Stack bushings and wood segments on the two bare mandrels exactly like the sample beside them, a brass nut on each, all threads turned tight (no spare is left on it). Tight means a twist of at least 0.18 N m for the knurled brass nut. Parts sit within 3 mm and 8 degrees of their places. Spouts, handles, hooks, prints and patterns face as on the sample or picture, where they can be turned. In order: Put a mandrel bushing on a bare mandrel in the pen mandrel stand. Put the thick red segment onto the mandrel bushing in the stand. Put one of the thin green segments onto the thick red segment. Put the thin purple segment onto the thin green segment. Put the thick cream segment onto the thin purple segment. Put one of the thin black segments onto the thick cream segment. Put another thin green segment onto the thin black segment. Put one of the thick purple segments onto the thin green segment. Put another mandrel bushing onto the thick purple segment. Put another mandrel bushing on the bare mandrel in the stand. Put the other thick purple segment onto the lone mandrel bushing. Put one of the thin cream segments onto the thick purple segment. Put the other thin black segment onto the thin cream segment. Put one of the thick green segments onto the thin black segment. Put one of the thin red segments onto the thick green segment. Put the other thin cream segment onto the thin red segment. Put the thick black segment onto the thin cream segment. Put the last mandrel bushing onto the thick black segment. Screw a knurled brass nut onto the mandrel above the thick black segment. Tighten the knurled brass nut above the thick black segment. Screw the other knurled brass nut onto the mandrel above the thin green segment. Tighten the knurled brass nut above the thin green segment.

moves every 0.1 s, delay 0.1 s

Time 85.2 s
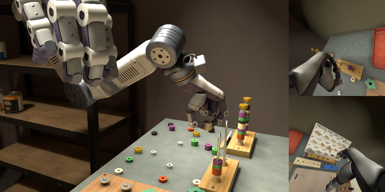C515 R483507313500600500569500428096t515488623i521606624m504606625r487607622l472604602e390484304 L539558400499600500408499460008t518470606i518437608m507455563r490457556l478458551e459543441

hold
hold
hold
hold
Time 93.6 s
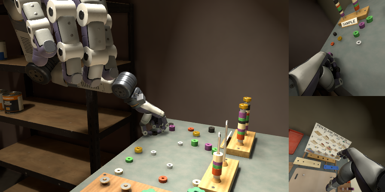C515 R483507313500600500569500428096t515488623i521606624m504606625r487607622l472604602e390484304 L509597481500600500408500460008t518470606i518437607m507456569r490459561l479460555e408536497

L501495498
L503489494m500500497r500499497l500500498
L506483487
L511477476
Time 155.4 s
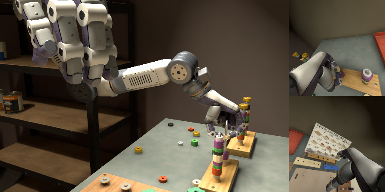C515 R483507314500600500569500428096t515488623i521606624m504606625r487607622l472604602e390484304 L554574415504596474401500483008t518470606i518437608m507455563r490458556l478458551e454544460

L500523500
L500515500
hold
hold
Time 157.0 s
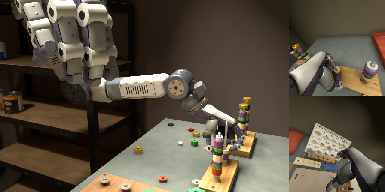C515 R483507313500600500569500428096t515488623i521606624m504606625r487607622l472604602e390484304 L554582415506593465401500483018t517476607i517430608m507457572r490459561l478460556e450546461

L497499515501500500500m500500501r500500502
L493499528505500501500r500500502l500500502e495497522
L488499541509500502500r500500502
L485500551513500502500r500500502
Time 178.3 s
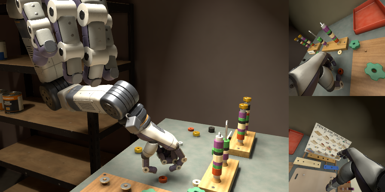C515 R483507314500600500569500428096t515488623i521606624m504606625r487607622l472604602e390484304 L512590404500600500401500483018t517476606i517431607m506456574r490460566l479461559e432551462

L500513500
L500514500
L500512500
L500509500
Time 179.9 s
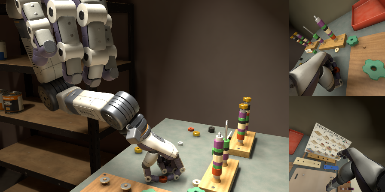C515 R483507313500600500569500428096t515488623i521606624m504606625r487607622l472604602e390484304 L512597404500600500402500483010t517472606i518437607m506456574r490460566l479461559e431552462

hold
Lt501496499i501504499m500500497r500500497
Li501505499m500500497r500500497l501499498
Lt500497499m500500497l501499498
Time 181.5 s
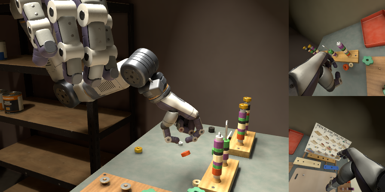C515 R483507313500600500569500428096t515488623i521606624m504606625r487607622l472604602e390484304 L526570408500600500401500483005t518468605i519441606m506455563r490458556l478458551e444548461

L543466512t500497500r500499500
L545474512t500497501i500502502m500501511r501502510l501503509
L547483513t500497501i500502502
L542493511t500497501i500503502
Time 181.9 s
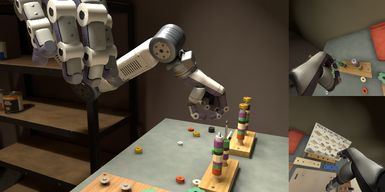C515 R483507313500600500569500428096t515488623i521606624m504606625r487607622l472604602e390484304 L542557412499600500401499483000t518465605i519443607m506457568r490459561l479461555e458542459

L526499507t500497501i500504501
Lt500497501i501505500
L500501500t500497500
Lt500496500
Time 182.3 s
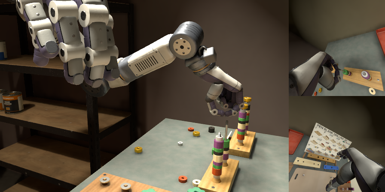C515 R483507313500600500569500428096t515488623i521606624m504606625r487607622l472604602e391484304 L552557415499600500401499483000t518461607i519448608m506456574r490460566l479461560e465538457

L499499500t500505500i499492500
L493498500500499500500t499513498i498482499
L484499500500497500500t500515499
L471506498500493500500t499511500
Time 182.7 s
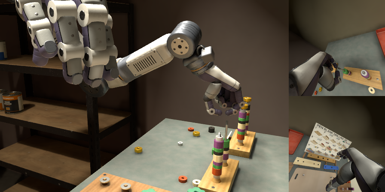C515 R483507313500600500569500428096t515488623i521606624m504606625r487607622l472604602e391484304 L550556415500600500402500482006t517468606i518437608m506456574r490460566l479461560e464538458

L461515496500489499500t500505501i499497500
L458526492500486500500
L460535489500484500500
L468542486500484500500
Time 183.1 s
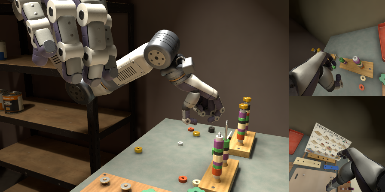C515 R483507314500600500569500428096t515488623i521606624m504606625r487607622l472604602e391484304 L535563413500600499406500467017t517476606i517431607m506456574r490460566l479461560e455544457

L475546485501484501500
L482548485501485501500e481509480
L487547485500486500500e486506480
L493537489500490500500
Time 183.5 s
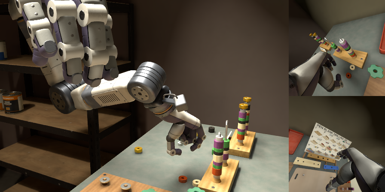C515 R483507313500600500569500428096t515488623i521606624m504606625r487607622l472604602e391484304 L526581407500600500415500448017t517476606i517431607m506456574r490460566l479461560e444550450

L497525493500493500500
L500513497
hold
hold
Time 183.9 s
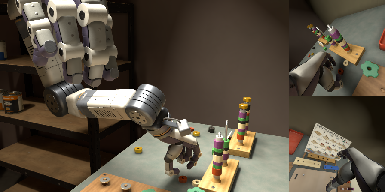C515 R483507313500600500569500428096t515488623i521606624m504606625r487607622l472604602e391484304 L525590405500600500420500441017t517476606i517431607m506456574r490460566l479461560e441551445

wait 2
L500506501
L500512501
L499515501
L500513500
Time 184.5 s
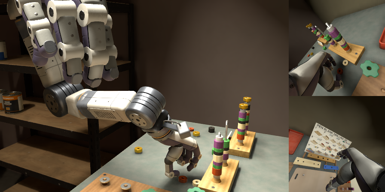C515 R483507313500600500569500428096t515488623i521606624m504606625r487607622l472604602e391484304 L525592405500600500420500441017t517476606i517431608m506456574r490460566l479461560e441551445

L500510500
L500507499
L500504499
L500502500
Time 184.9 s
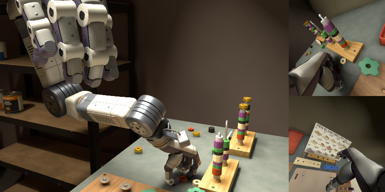C515 R483507313500600500569500428096t515488623i521606624m504606625r487607622l472604602e390484304 L525597405500600500420500441017t517476606i517431608m506456574r490460566l479461560e441551445

hold
Lt500495500i500504501
hold
Li500505500
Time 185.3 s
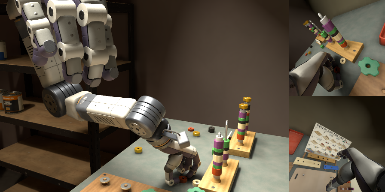C515 R483507313500600500569500428096t515488623i521606624m504606625r487607622l472604602e391484304 L525597405500600500420500441014t517474607i517432608m506456574r490460566l479461560e441551445

Li500505500
Lt500499500i500505500
Lt500499500i500505500
Lt500501499i500501499l500499499
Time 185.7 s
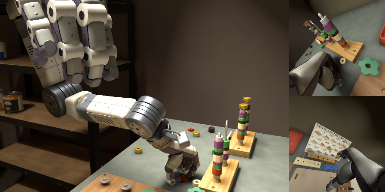C515 R483507314500600500569500428096t515488623i521606624m504606625r487607622l472604602e391484304 L525597405500600500420500441009t517471607i518437608m506456574r490460566l479461560e441551445

Lt500498498i500502498m500500498r500500498l500499498
Lt501497498i501503498m500500497r500500497l501500497
Lt501496499i501504499m500500497l501500497
Lm500500497r500500497
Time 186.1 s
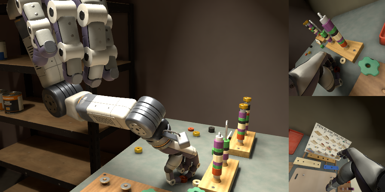C515 R483507313500600500569500428096t515488623i521606624m504606625r487607622l472604602e390484304 L525597405500600500420500441008t518470605i518437607m506456572r491460564l479461558e440551445

Lt500497499m500500497r499500497l501500497
Li500505499m500500497
Lt500497499m500500497r500500497l500500498
L500499500m500500497l500500498
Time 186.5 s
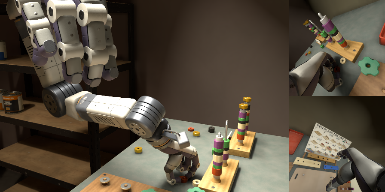C515 R483507313500600500569500428096t515488623i521606624m504606625r487607622l472604602e391484304 L525597405500600500420500441008t518470606i518437607m506456568r490460561l479461555e440551445

L500495500
L501486502i501505498m500500497r500499498l500499498
L502475504
L505464508500501500500
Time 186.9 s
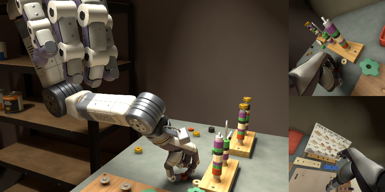C515 R483507313500600500569500428096t515488623i521606624m504606625r487607622l472604602e391484304 L525593405500600500420500441008t518470606i518437608m506456565r491459558l479460552e441551445

L508454511500504500500m500499498r499499498l500499499e513495512
L513448514500509500500e519493517
L519447515500514500500e524490520
L526450516500517500500
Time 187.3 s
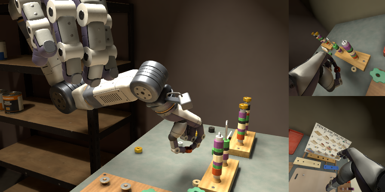C515 R483507313500600500569500428096t515488623i521606624m504606625r487607622l472604602e390484304 L528576410500600500415500447008t518470606i518437608m506455563r490458556l478459551e445549449

L533453514500519500500r500498499l500499500
L540462512500519500500
L546471509500518500500
L543485507500515500500
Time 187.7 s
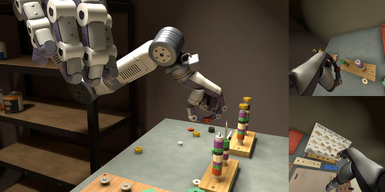C515 R483507314500600500569500428096t515488623i521606624m504606625r487607622l472604602e391484304 L542558415500600500405500470008t518470606i518437608m506455562r490457556l478458551e457544456

L532499504500510500500
L518507501500506500500
hold
L501502500
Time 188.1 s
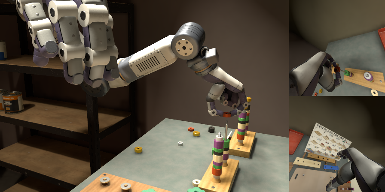C515 R483507313500600500569500428096t515488623i521606624m504606625r487607622l472604602e390484304 L553557416499600500401499483008t518470606i518437608m506455562r490457556l478458551e465538457

hold
hold
L500503500
L500505499
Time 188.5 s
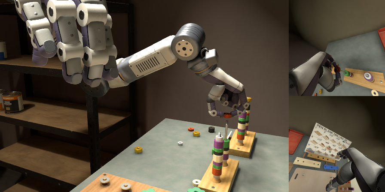C515 R483507313500600500569500428096t515488623i521606624m504606625r487607622l472604602e391484304 L553558416500600500401500483008t518470606i518437608m506455562r490457556l478458551e465538457

L500506499
L500505500
L500505500
L500505500
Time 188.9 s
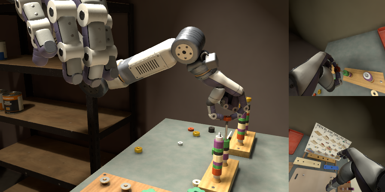C515 R483507313500600500569500428096t515488623i521606624m504606625r487607622l472604602e391484304 L553560416500600500401500483008t518470606i518437608m506455562r490457556l478458551e464539457

L500508500
L500514500499500500500
L500521500494500499500
L500526500490500498500
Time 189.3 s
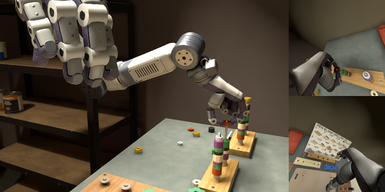C515 R483507313500600500569500428096t515488623i521606624m504606625r487607622l472604602e391484304 L554564416500600499401500483008t518469606i518437608m506455562r490457556l478458551e463539457

L499526501489500498500
L499521501490500498500
L500512501
L500505500
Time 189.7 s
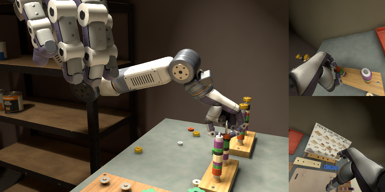C515 R483507314500600500569500428096t515488623i521606624m504606625r487607622l472604602e391484304 L553573416502599485401500483008t518469606i518437608m506455562r490457556l478458551e458543459

hold
hold
hold
hold
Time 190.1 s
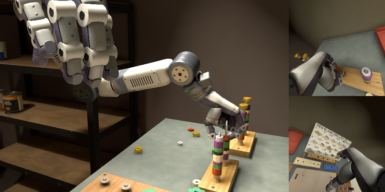C515 R483507313500600500569500428096t515488623i521606624m504606625r487607622l472604602e391484304 L554574416502599485401500483008t518469606i518437608m506455562r490457556l478458551e457543459

hold
L500499499
hold
hold
hold
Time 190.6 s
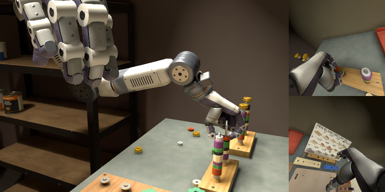C515 R483507313500600500569500428096t515488623i521606624m504606625r487607622l472604602e391484304 L554573416503599485401500483008t518469606i518437608m506455562r490457556l478458551e457543459

Lt500499500i501503499
Lt500501500i500501500
Lt500502500i500498500
Lt500504500i499496500
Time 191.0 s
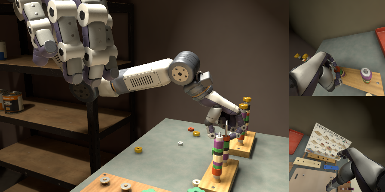C515 R483507313500600500569500428096t515488623i521606624m504606625r487607622l472604602e391484304 L554573415503599485401500483009t518470607i518437608m506455562r490457556l478458551e457543459

Lt499507501i499493499m500501503r500501502l500501501
Lt499505500m500501507r500504504l501502505
L500501500m500502507r500501505l500501503
Lt500500499i500499500m500501507r500501503l501501506
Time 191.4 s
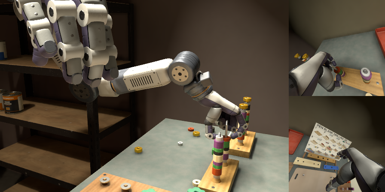C515 R483507313500600500569500428096t515488623i521606624m504606625r487607622l472604602e391484304 L553573415503599485401500483018t517477607i517430607m506456567r490459558l478460554e457543459

L500500500m500500505r500500506l501501504
L500499501m500499504
L498499504499499500500i500501500r500501504l500500502
L494500509499496500500r500500502l500500501
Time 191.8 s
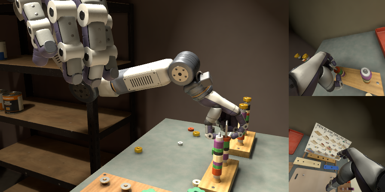C515 R483507313500600500569500428096t515488623i521606624m504606625r487607622l472604602e391484304 L553573416503599485401500483018t517476606i517430607m506457573r490460565l479461558e457543459

L487502510499492500500
L479505507498487499500e479510501
L474508501497482499500
L474510496497480499500
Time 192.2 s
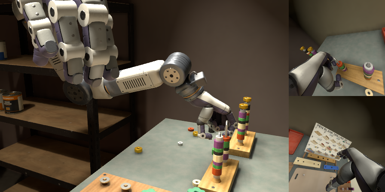C515 R483507314500600500569500428096t515488623i521606624m504606625r487607622l472604602e391484304 L548574419506598483405500470018t517476606i517431607m506456574r490460566l478461559e452545460

L476511491497479499500
L479512487497480498500
L482513483497480498500e485507478
L484513481498480498500e495503486
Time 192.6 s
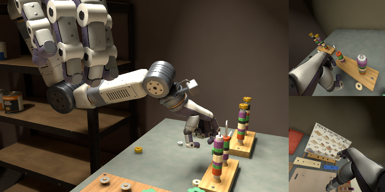C515 R483507313500600500569500428096t515488623i521606624m504606625r487607622l472604602e391484304 L539579415513597481417500445018t517476606i517431607m506456574r490460566l478461559e442550452

L487513480498479498500e502500490
L489514479498479498500e504499485
L492515477497480498500e506498481
L494516475498480498500e509497478
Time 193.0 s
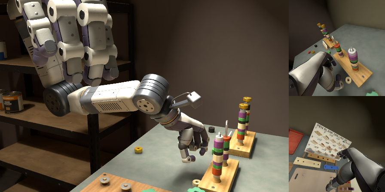C515 R483507314500600500569500428096t515488623i521606624m504606625r487607622l472604602e391484304 L534584407521596483435500424018t517476606i517431607m506456574r490460566l478461559e441551447

L497515479498483498500e511496480
L499513485499487498500e509496485
L500510492499492499500e506497491
hold
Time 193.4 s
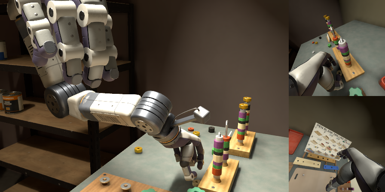C515 R483507313500600500569500428096t515488623i521606624m504606625r487607622l472604602e391484304 L533590400527595486453500412018t517476606i517431607m506456574r490460566l478461559e444550439

hold
hold
hold
L501506500
L501512500e504499504
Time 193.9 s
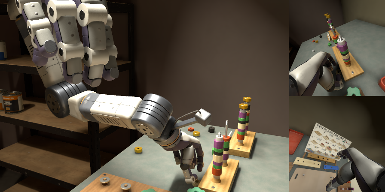C515 R483507313500600500569500428096t515488623i521606624m504606625r487607622l472604602e391484304 L533590399528595486454500411018t517476606i517431607m506456574r490460566l478461559e445549438

L501515500e506498507
L500513500e506498507
L500510500
L500507500
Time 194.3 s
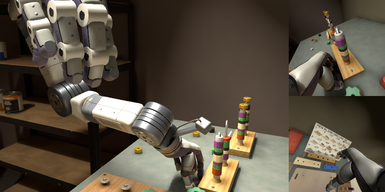C515 R483507313500600500569500428096t515488623i521606624m504606625r487607622l472604602e391484304 L533595399528595486454500411018t517476606i517431607m506456574r490460566l478461559e447549440

L500503500
hold
Lt500495500i500504500
L500501500
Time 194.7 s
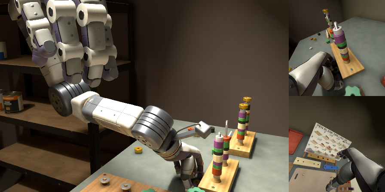C515 R483507313500600500569500428096t515488623i521606624m504606625r487607622l472604602e391484304 L533597399528595486454500411018t517476606i517431607m506456574r490460566l478461559e447549440

Li500504500
Li500505500
Lt500498500
Lt500498500i501505500
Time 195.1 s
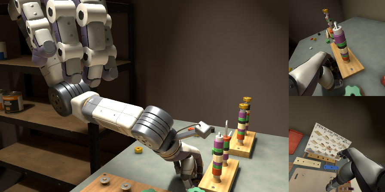C515 R483507313500600500569500428096t515488623i521606624m504606625r487607622l472604602e390484304 L533597399527595486454500411011t517472606i518436608m506456574r490460566l478461559e447549440

Lt500501500i500501500
Lt500499499i501502499m500500499r500500499l500500499
Lt500497499i501503498m500500497r500500497l501500497
hold
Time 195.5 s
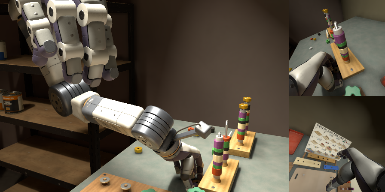C515 R483507314500600500569500428096t515488623i521606624m504606625r487607622l472604602e391484304 L533597399527595486454500411010t518472606i518438607m507456573r490460565l478461559e447549440

Lt500496499i500504499m500500497r500500497
Lt500498499i500504499m500500497r500500497l500500498
Lt500499500i500503500m500500497l500500498
Li500503499m500500497r500499498l500499498
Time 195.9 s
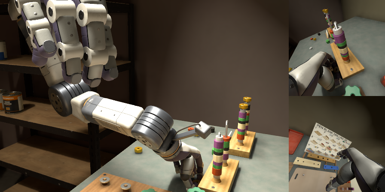C515 R483507313500600500569500428096t515488623i521606624m504606625r487607622l472604602e391484304 L533597399527595486454500411008t518470606i518437608m507456569r490460561l479461556e447549440

L500499501t500498499i501504499r500499498
L499496501i501504498m500500498l500499499
L498489503500502500500r500499498l500499499
L495481506500506500500t499500499i500503498r500499499
